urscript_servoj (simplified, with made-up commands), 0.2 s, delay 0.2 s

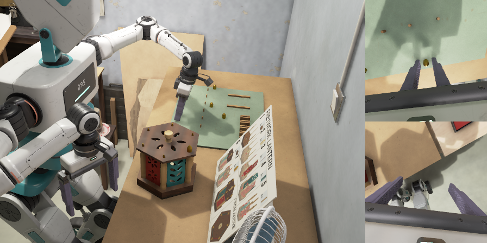R joints 99 74 -74 129 -72 107 -91, 319 -299 148, 0 0 -100, -50 -87 0, 128. L joints 99 69 -102 109 99 -92 43, 378 346 27, -17 -1 -99, 7 -100 0, 32. Torso joints 267. Base. Camera 735 -1008 948, -20 80 -56, 96 27 4
right: servoj([1.7310, 1.2849, -1.2997, 2.2567, -1.2579, 1.8635, -1.5950])
right: rq_move(0)
left: servoj([1.7261, 1.2030, -1.7887, 1.8978, 1.7198, -1.6097, 0.7499])
left: rq_move(191)
set_torso([0.267])
set_base([0.000, 0.000, 0.0000])

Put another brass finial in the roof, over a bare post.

left: rq_move(255)
set_base([0.000, 0.000, -0.0002])
